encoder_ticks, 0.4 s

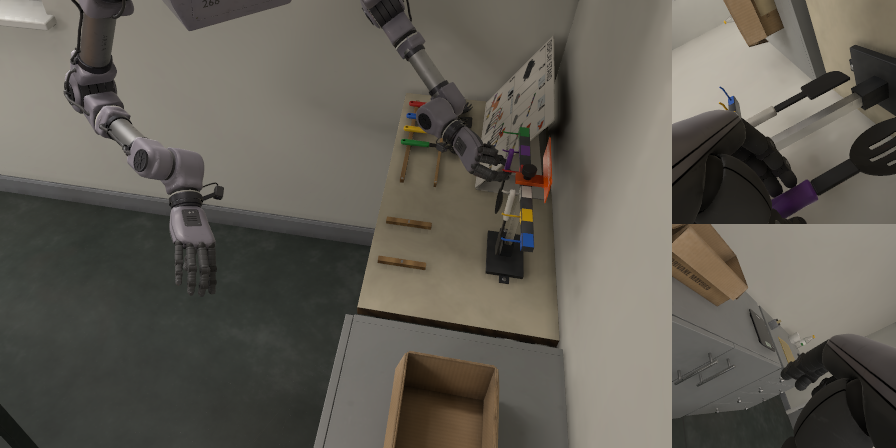R joints -30 15 125 155 42 -162, 368 -283 223, 34 -40 -85, 94 4 35, 96, tips 15 -12 123, 26 105 124, 5 106 125, -16 106 122, -40 102 103. L joints -22 35 76 -142 -24 98, 417 486 191, 67 71 -20, -73 69 0, 25, tips 15 -27 124, 22 -67 126, 5 -67 125, -12 -41 59, -27 -39 53. Torso joints 685. Base. Camera 1154 -419 1148, -60 35 -72, 51 86 -1
1707,2219,3471,3811,2527,206,96,15,-12,123,26,105,124,5,106,125,-16,106,122,-40,102,103,1799,2450,2909,433,1775,3168,25,15,-27,124,22,-67,126,5,-67,125,-12,-41,59,-27,-39,53,685,0,0,2048

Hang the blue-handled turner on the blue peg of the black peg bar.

1707,2220,3471,3811,2527,206,96,15,-12,123,26,105,124,5,106,125,-16,106,122,-40,102,103,1788,2446,2921,448,1772,3150,31,15,-24,124,22,-70,125,5,-70,125,-12,-40,65,-27,-38,59,685,0,0,2048
